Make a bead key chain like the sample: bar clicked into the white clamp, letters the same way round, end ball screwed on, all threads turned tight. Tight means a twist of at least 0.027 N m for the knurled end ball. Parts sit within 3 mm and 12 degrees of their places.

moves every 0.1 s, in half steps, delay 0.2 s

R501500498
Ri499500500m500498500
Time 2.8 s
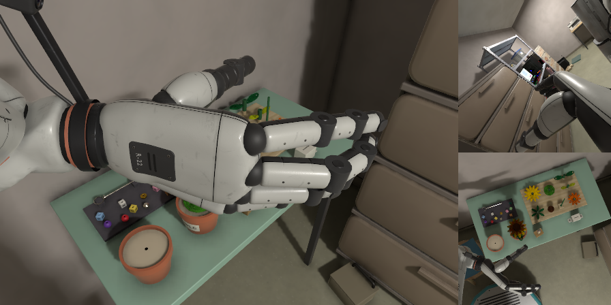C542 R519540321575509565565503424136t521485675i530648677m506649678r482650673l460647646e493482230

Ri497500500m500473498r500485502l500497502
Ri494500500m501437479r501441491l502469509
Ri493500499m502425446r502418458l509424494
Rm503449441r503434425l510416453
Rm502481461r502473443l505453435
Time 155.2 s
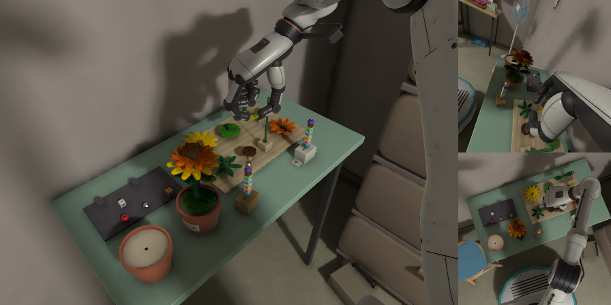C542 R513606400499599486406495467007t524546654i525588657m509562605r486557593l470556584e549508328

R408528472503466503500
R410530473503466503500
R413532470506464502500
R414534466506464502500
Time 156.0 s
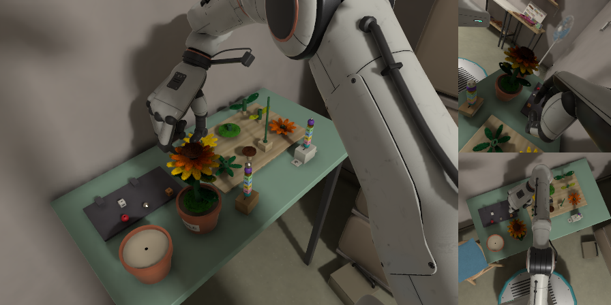C542 R473619388503600493437496423007t524546654i525588657m509562605r486557593l470556584e525519332

R436526456507472505500
R448524463505476504500
R459518468503480503500
R466514473503484503500
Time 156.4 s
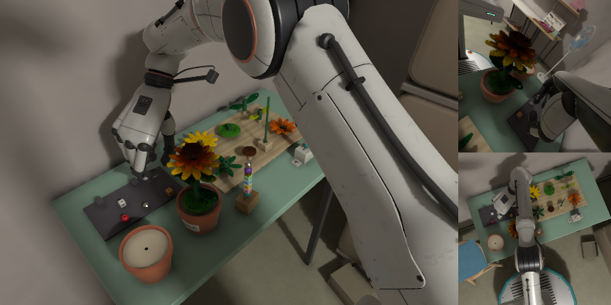C542 R458626379501600498456499410007t524546654i525588657m509562605r486557593l470556584e515523329

R474512478504488502500
R488506488502492501500
hold
hold
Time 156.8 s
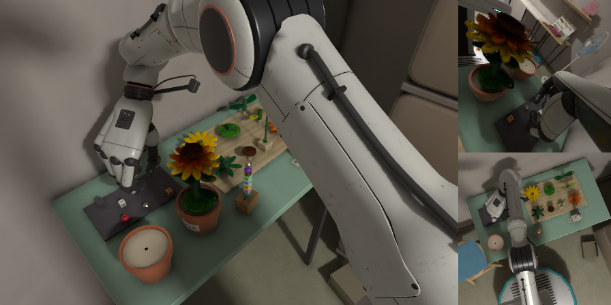C542 R451630374501600501467501406007t524546654i525588657m509562605r486557593l470556584e509524327

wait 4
R503498499
hold
hold
hold
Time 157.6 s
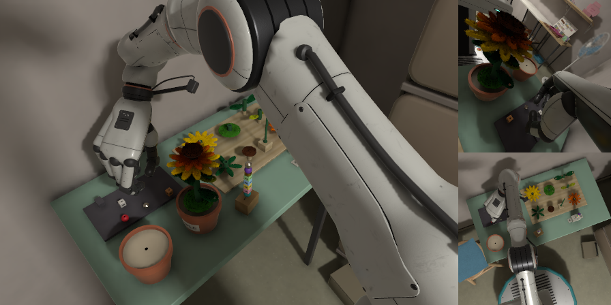C542 R451630374500600500468501405007t524546654i525588657m509562605r486557593l470556584e509525327

R499510493
R497520486
R495528481
R493530480
R495534481
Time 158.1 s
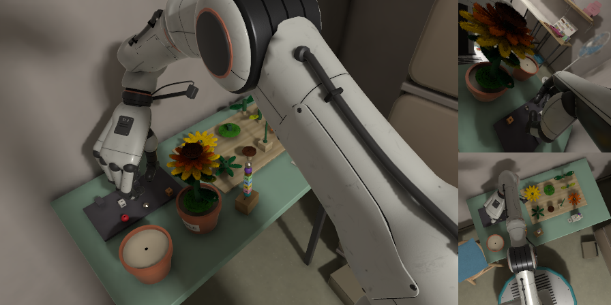C542 R451633372500600500467500405007t524546654i525588657m509562605r486557593l470556584e508525327

R495532485
R498528490
R500524494
R502520496
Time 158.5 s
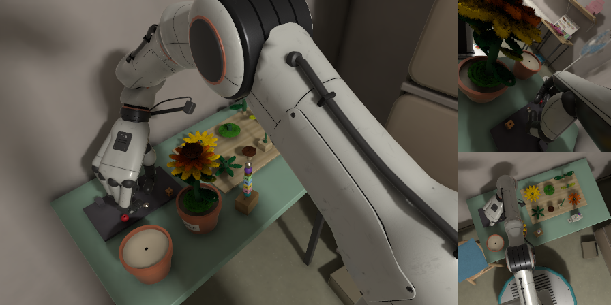C542 R449640368501600500467501405007t524546654i525588657m509562605r486557593l470556584e506526326

R503516499
R502512501
R502508501
R501502498
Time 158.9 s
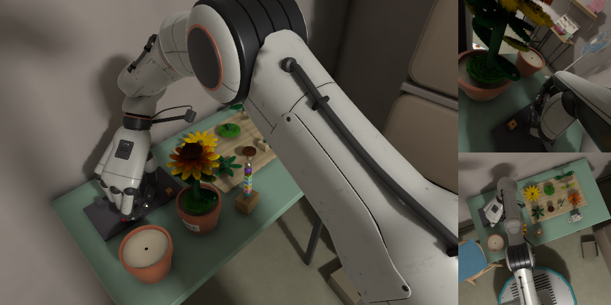C542 R449645368500600500468500405007t524546654i525588657m509562605r486557593l470556584e506528327

hold
hold
Rt500502500i500497500
Rt500504500i500495500
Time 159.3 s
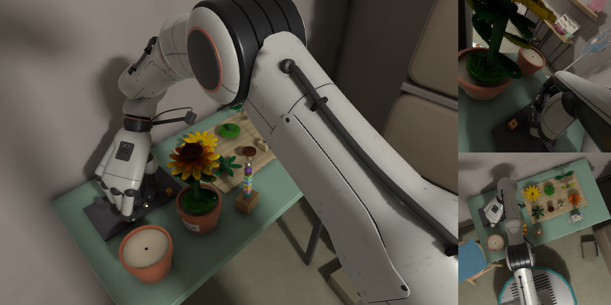C542 R449646368500600500468501405007t524546654i525588657m509562605r486557593l470556584e506529327

Rt500504500i501494500
Rt500504500i501494500
Rt500503500i501494500
Rt500498500i500499499
Rt500500499i500498498r500500499
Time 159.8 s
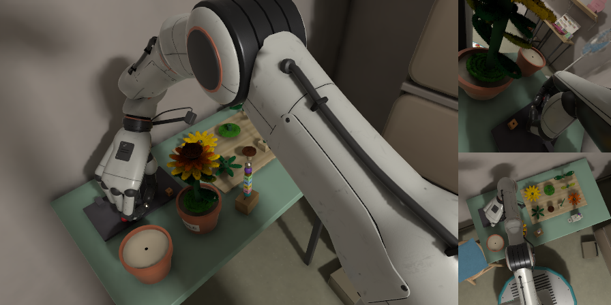C542 R449646368500600500468501405000t524550655i526582657m509562605r486557593l470556584e506529327

Rt500504498i500496497m500500496r500500496l500500497
Rt501506497i501495497l501500496
Ri501496498m500500495r500500496l501501496
Rt500503499i500497500m500500495r500500496l501501496
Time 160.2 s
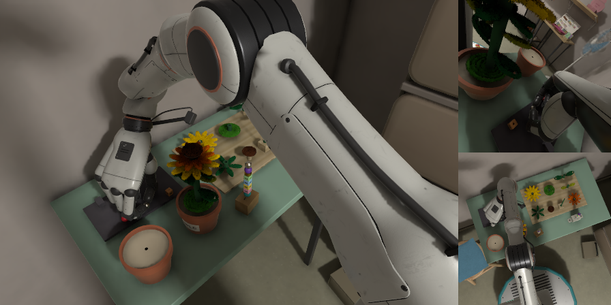C542 R449646368500600500468501405000t524550654i526580656m509562604r486557592l470556583e506529327

Rm500500496r500501496
Rt500504499i500497499m500500496r500501496l500501497
R503498499i501496498m500500496r500501497l500501497
R503488499
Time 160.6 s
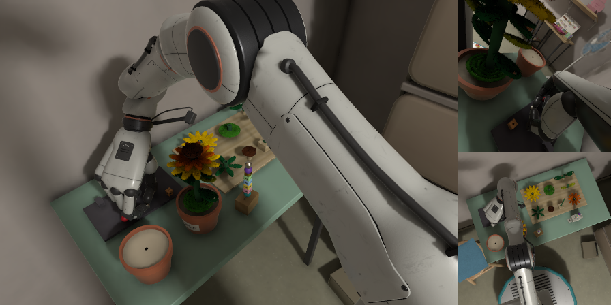C542 R449645368500600501468501405000t524551654i526579656m509562597r486557586l470557578e506529327

R504472502500502500500t501505498i501495498m500501497r499502498l500501498
R514454513499510502500t501506498m500501497r499502498l500501498
R528446527499520502500
R546448541498528499500i501495498m500501498r500502497l500501498
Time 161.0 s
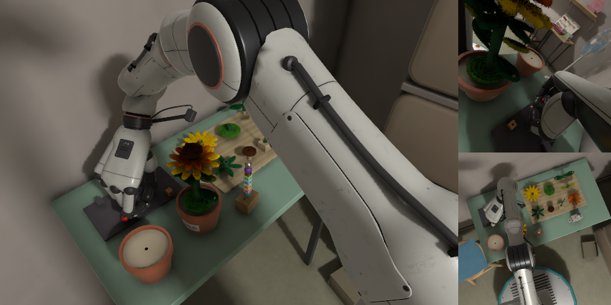C542 R449643368500600501467501406000t524551654i526578656m509562593r486559583l470558575e506527327

R554454547498534499500
R561458550497536501500
R565462547497534501500
R571462547498534499500
